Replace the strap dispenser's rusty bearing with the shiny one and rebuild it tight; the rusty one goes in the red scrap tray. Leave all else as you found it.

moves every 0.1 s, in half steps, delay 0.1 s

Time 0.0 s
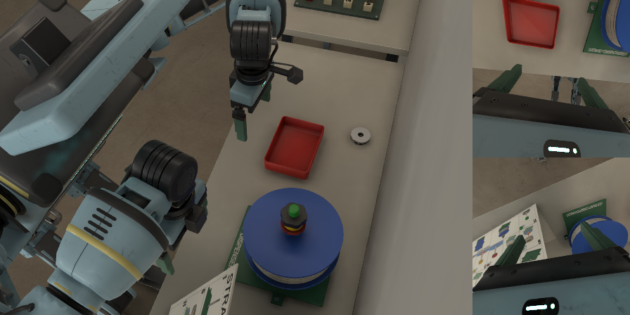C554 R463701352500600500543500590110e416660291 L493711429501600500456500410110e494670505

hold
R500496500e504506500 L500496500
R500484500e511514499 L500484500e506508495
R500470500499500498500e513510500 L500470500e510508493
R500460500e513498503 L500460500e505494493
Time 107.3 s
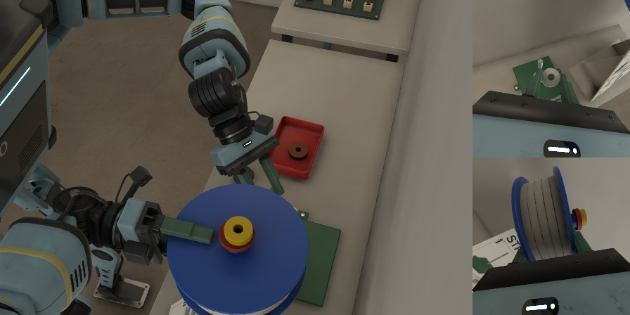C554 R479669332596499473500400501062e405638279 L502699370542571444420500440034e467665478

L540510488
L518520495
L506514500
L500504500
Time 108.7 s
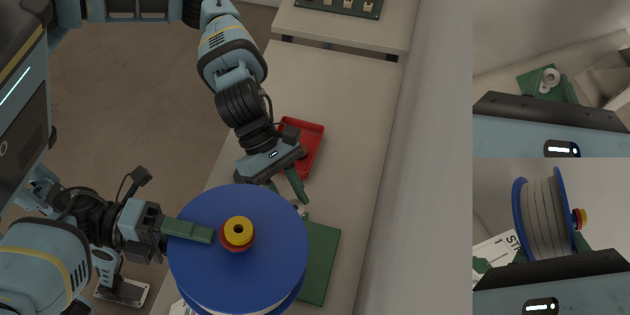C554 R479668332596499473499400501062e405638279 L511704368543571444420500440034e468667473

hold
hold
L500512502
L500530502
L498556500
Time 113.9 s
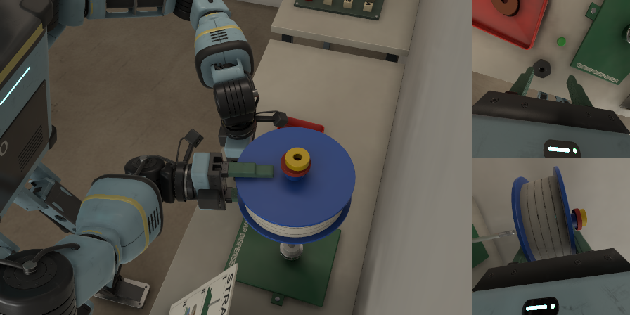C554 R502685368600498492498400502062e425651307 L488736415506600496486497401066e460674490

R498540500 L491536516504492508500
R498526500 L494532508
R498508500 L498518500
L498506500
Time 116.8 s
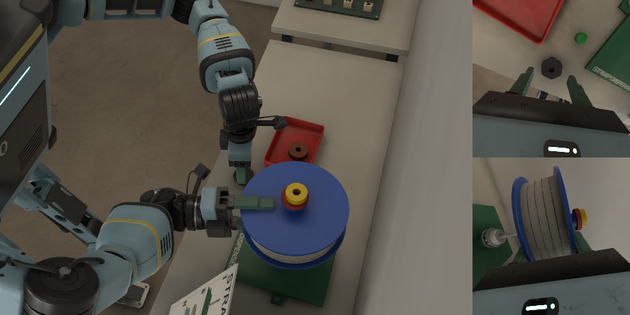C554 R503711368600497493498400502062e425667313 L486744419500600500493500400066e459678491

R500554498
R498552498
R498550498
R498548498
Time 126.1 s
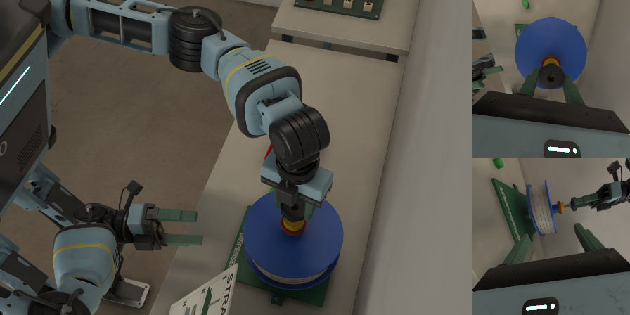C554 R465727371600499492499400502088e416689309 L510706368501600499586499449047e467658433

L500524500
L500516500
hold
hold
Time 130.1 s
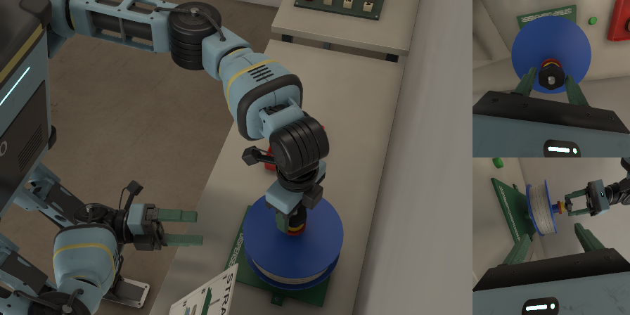C554 R465727371600499492499400502088e416689309 L510711368501600499565500576057e467657433

L500502500500410500500
L500500500500396500500e500498500
L500500500500392500500
L500498500500388500500
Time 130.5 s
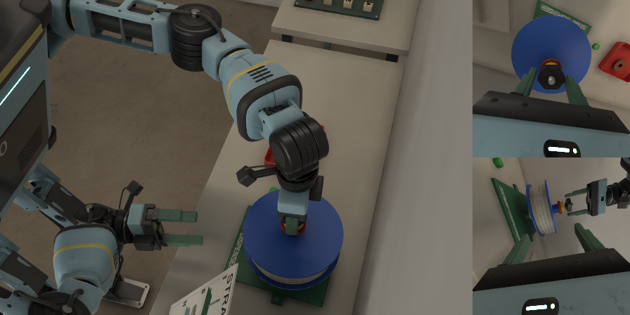C554 R465727371600499492499400502088e416689309 L510711368501600500510500599057e467657433

L500500500498388500500
L500500500498388500500e500500500
L500502500500390500500
L500500500500388500500
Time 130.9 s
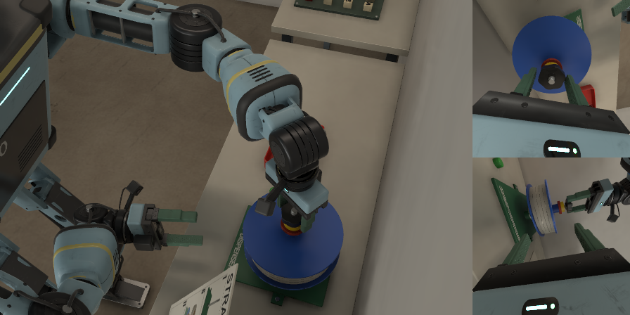C554 R465727371600499492499400502088e416689309 L510711368501600499433501574057e467658433

L498502500500388502500
L500500500498388500500e502498502
L500500500500390500500
L500498502500390500500
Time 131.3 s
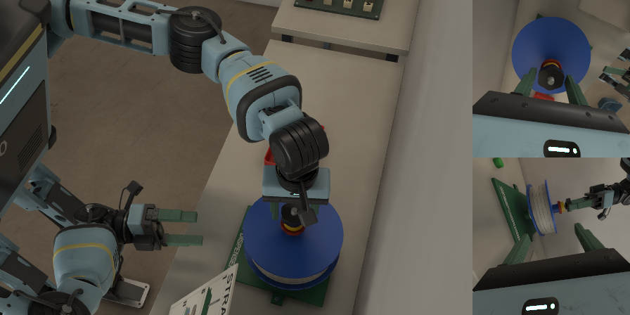C554 R465727371600499492499400502088e416689309 L510711368501600500401501489057e467658433

L500500498498388500500
L500500500498388500500
L500500500500390502500e498500498
L500500500500388500500
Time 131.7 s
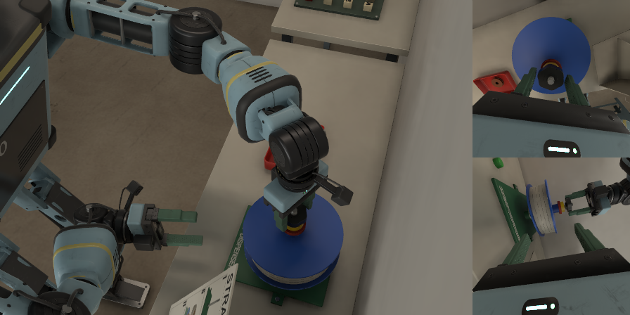C554 R465727371600499492499400502088e416689309 L510711368501600499433500426057e467659433

L500500500500388500500
L500500502498390500500
L500500500498390500500e500500502
L500500500500388500500
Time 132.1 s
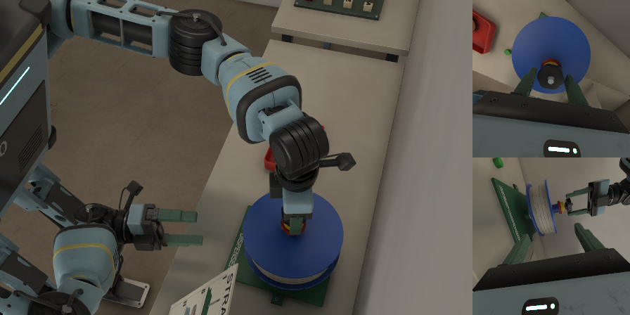C554 R465727371600499492499400502088e416689309 L510710368501600500510499400057e467660433

L500498500500388500500
L500502500498390500500
L500500500498388500500e502502502
L500500500500390500500
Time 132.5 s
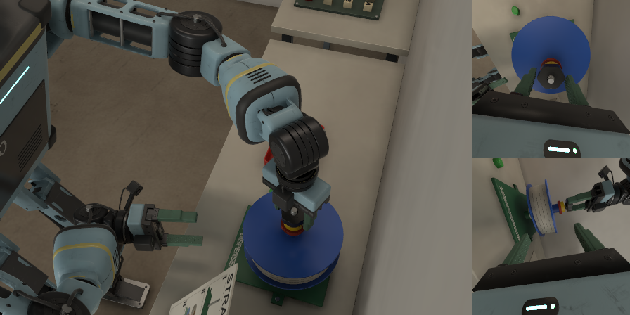C554 R465727371600499492499400502088e416689309 L510710368501600499586499449057e467661433

L500498500500404500500
L500500500500422500460
L500500500500454500460
L500500500500484500460
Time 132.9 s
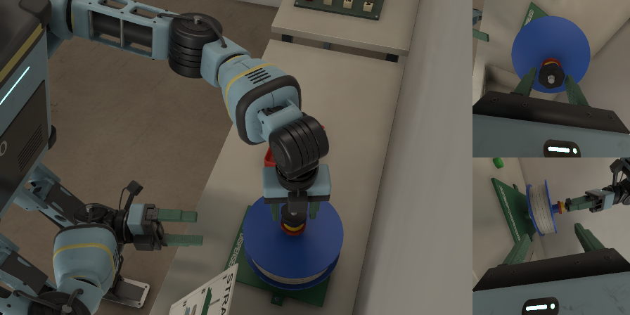C554 R465727371600499492499400502088e416689309 L510710368501600500600499508051e467662432

L500500500500498500490
L500500500500500500490
L500500500500500500490
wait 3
L500500500500532500500
L500500500500566500500
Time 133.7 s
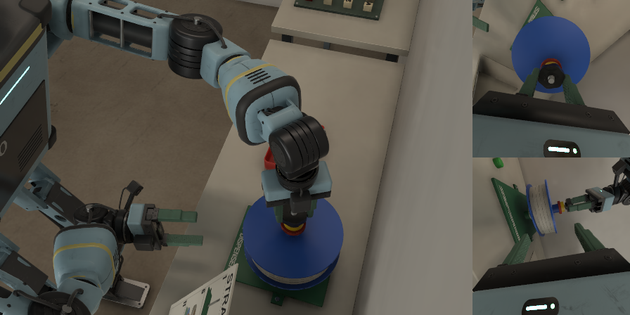C554 R465727371600499492499400502088e416689309 L510710368501600500599499516046e466662432

L500500500500590500500e502492502
L500500500500604500500
L500500500500610500500
L500500500500610500500
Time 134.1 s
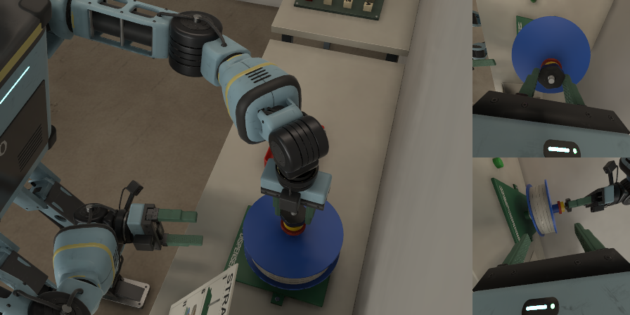C554 R465727371600499492499400502088e416689309 L510710368501600499589499455046e467661433

L502500500500612500500e502490500
L502500500502612500500
L502500500502610498500
L502500498500610498500
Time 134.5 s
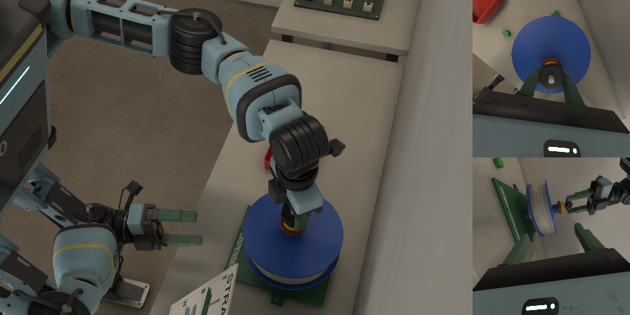C554 R465727371600499492499400502088e416689309 L510710368501600499516499401046e467660433

L502500498500612500500
L502500498502612500500e500490498
L502500498502612498500
L502500498500612498500
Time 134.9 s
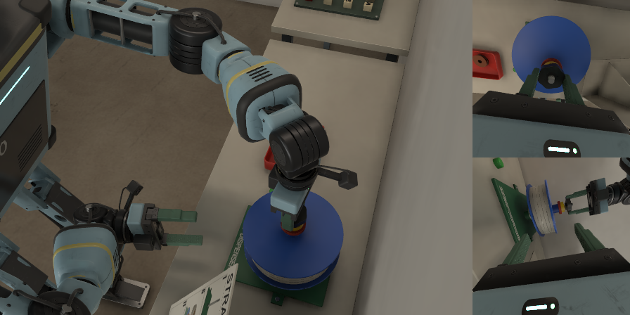C554 R465727371600499492499400502088e416689309 L510710369500600499438500422046e467659433

L502500498500612498500
L502500498502610498500
L502500498502612498500e498492496
L500500498500612498500
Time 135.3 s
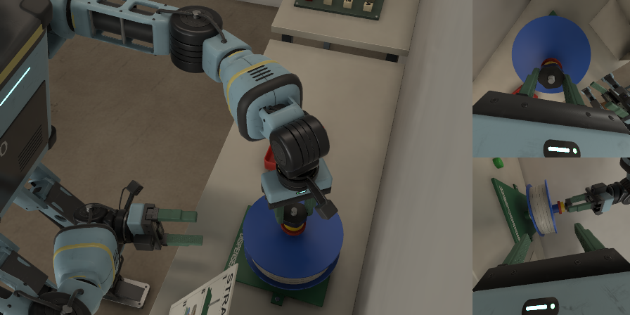C554 R465727371600499492499400502088e416689308 L510710369500600500400500493046e467658433

L500500498500612498500
L500500498500612498500
L500500498500612498500e502494500
L500500498500612498500
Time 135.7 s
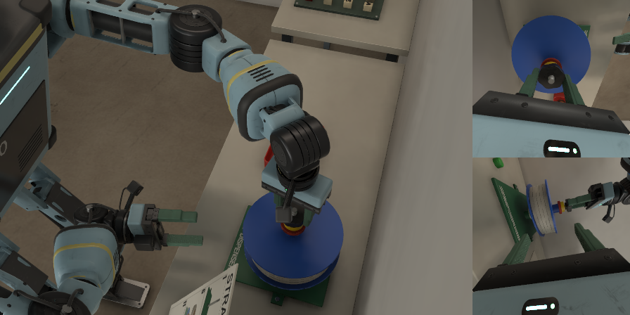C554 R465727371600499492499400502088e416689309 L510710369500600500421500561046e467658433

L500500498500612498500
L500500498500612500500
L500500498500610500500e500494502
L500500498500608500500
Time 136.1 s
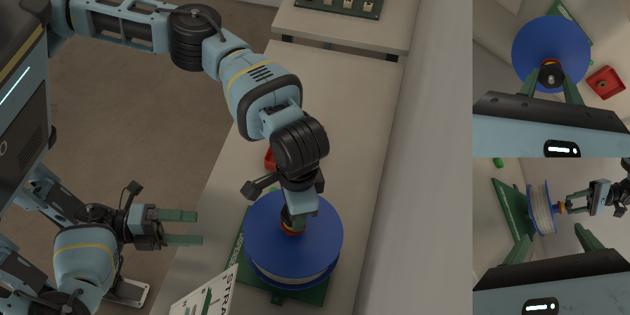C554 R465727371600499492499400502088e416689309 L510711368501600500493500600046e467657433

L500500498500598500500
L500500498500580500500
L500500500500548500500
hold
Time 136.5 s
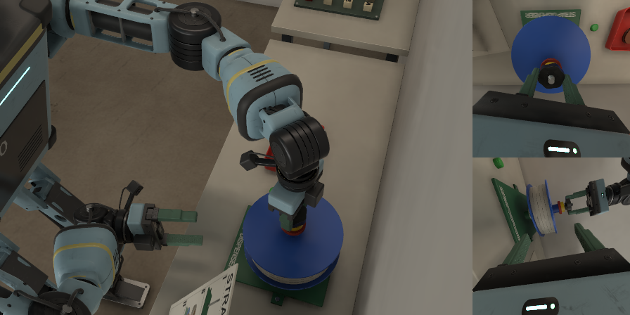C554 R465727371600499492499400502088e416689309 L510711368501600500560500580046e467657433

hold
hold
L500500498500500500511
hold
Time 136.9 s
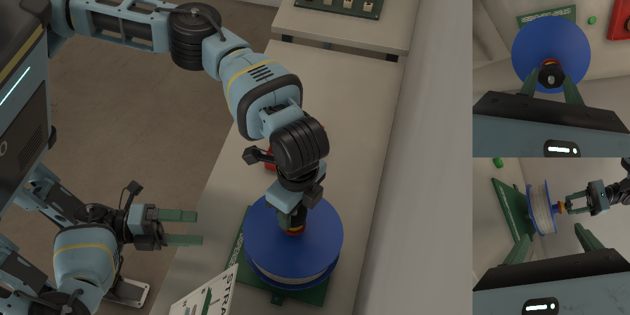C554 R465727371600499492499400502088e416689309 L510711368501600500566500575046e467657433

hold
hold
L500500502500482500500
L500500502500452500500
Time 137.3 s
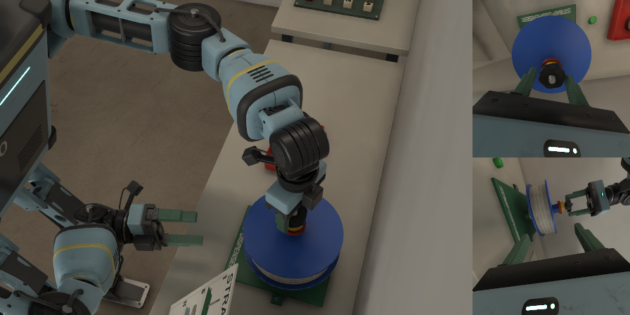C554 R465727371600499492499400502088e416689309 L510711368501600500565500576057e467657433

L500502500500422500500e500496502
L500500500498402500500
L500498500500392500500
L500500500500390500500
